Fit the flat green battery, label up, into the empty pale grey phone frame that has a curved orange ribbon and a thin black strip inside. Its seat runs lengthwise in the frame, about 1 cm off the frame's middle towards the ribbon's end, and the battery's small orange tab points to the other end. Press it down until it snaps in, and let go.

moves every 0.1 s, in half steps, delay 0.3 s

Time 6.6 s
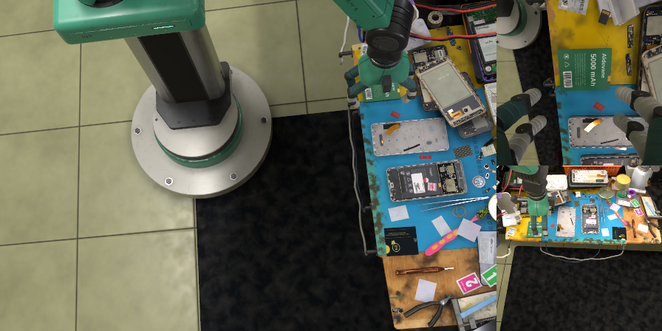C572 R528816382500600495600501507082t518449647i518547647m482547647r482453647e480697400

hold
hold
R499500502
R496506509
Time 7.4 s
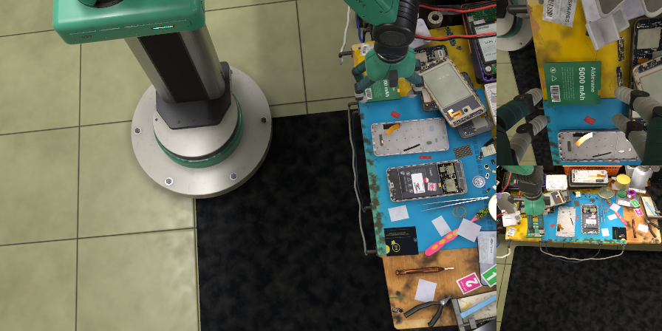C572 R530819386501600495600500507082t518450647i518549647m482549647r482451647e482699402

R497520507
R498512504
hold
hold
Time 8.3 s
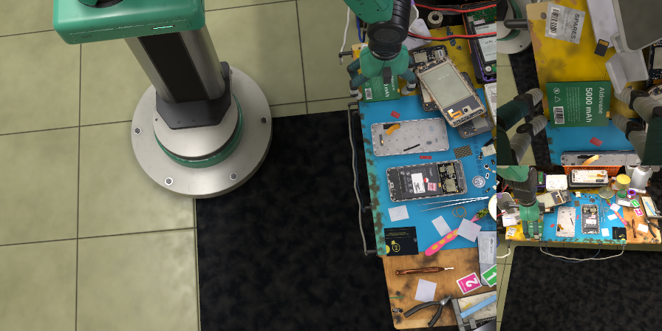C572 R528824389501600495600500507077t518453647i518546647m482546647r482454647e483701404

Rt500507499i500488499m500488499r500512499
Rt500509499i500488499m500488499r500513499
R498506499t500507499i500487498m500487498r500514498
Rt500506499i500486497m500486497r500516497
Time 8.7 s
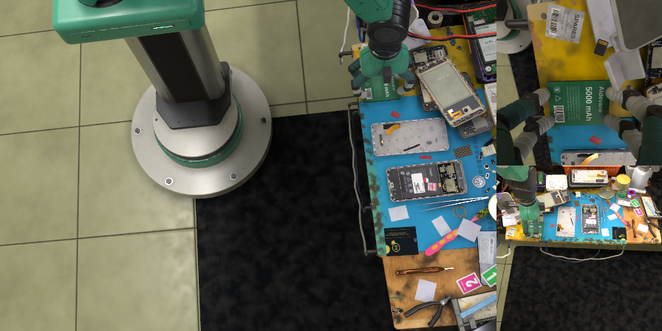C572 R528823389501600495600500507062t518460647i518537646m482537646r482461646e483701404

R498504499t500507499i500485497m500485497r500518497
R498492499t500508499i500483497m500483497r500519497
R500476496t500509498i500482496m500482496r500521496
R506458479502500501500t500510498i500480496m500480496r500522496
R514452460504500502500t500511498i500479495m500479495r500524495
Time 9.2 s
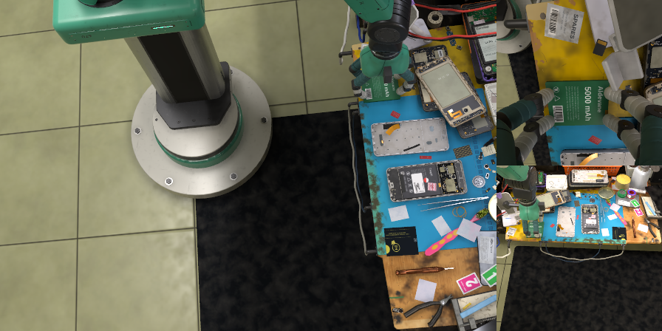C572 R528823389501600494600500507057t518464646i518537647m482537647r482461647e483700404

R525466434504502500500t500512498i500478495m500478495r500525495
R530486415504502500500t500513497i500476494m500476494r500526494
R531502413504500500500t500514497i500475494m500475494r500528494
R527510423504500500500t500515497i500474493m500473493r500529493
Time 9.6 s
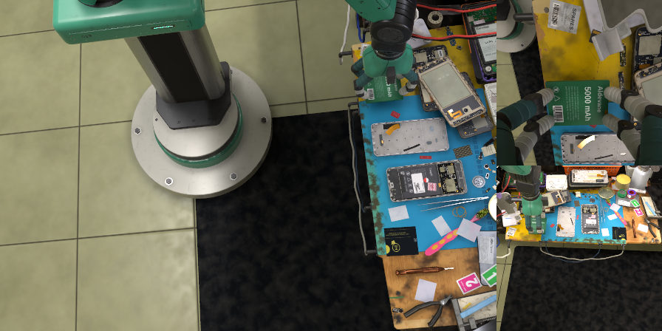C572 R530815383500600496600500507057t518464646i518537647m482537647r482461647e480698399

R521516437t500516497i500472493m500472493r500531493
R518520451t500517496i500471492m500471492r500532492
R514520467t500518496i500470491m500469491r500533491
R508520481t500519495i500468490m500468490r500535490
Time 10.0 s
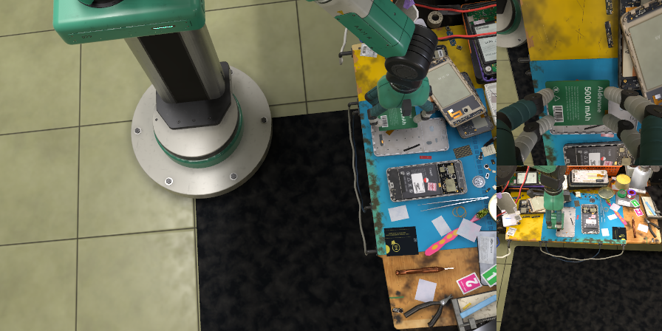C572 R536816366500600500600500506057t518464646i518537647m482537647r482461647e481708389

R503512493t500520495i500467490m500467490r500536490
R501504498t500521495i500466489m500466489r500537489
Rt500522494i500464488m500464488r500538488
Rt500523494i500463488m500463488r500540488
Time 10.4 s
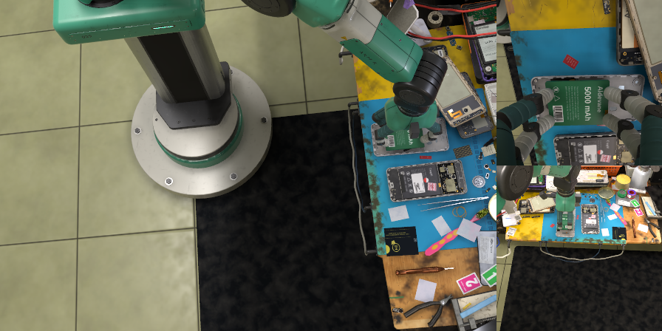C572 R538820360500600500600500506057t518463646i518536647m482536647r482461647e482714386

R500500500t500524493i500462487m500462487r500541487
R500504500t500525493i500461486m500461486r500542486
R502508501t500526492i500460485m500460485r500543485
R502508501t500527492i500458484m500458484r500544484
R500506500t500528492i500457484m500457484r500546484
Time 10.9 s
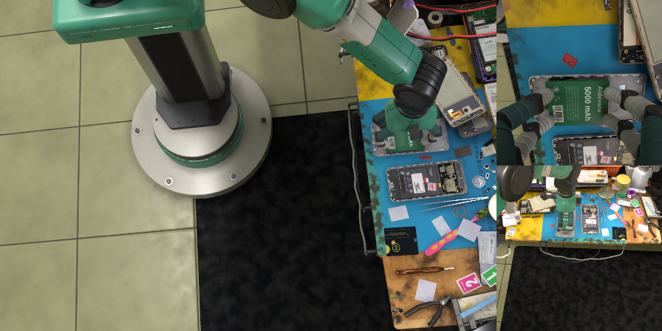C572 R538820360500600499600500506057t518464646i518536647m482536647r482461647e482715386

R500504500t500529491i500456483m500456483r500547483
R500504500t500530491i500455482m500455482r500548482
R500506500t500531490i500454481m500454481r500549481
R500508500i500453480m500453480r500550480
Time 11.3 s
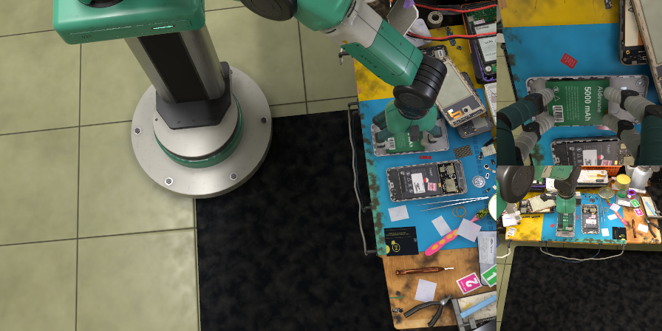C572 R539822360500600499600500506057t518464646i518537647m482536647r482461647e482716386

R500510500t500532489i500452479m500452479r500551479
R500512500t500533489i500451478m500451478r500552478
Rt500534488i500450477m500450477r500553477
hold
